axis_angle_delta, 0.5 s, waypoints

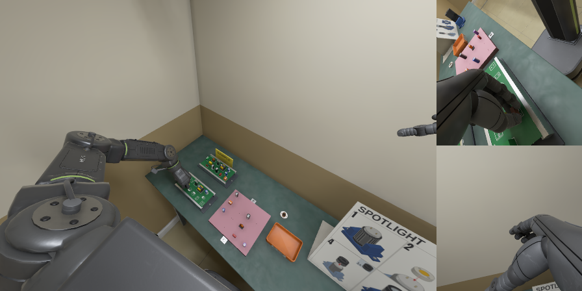R 480 -162 582, 46 57 -68, 77 -64 -1, 81, tips 13 -10 103, 18 89 104, 3 90 105, -11 90 102, -24 88 86. L 388 388 48, 11 12 -99, 22 97 14, 6, tips 12 -28 105, 20 -45 106, 5 -47 106, -8 -35 50, -18 -34 45. Base. Camera 123 40 756, 60 34 -73, 49 -87 0

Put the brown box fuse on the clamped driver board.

right position: 0.0 0.0 0.0
left position: -0.1 0.1 0.2; rotation: -0.29 -0.38 -0.88 2.3; gripper: 0.0; thumb: 0.1 -0.5 -0.2; index: 0.0 0.1 0.0; middle: 0.0 0.3 -0.1; ring: 0.0 0.1 0.1; little: 0.0 0.0 0.1
base: 0.0 0.0 0.0
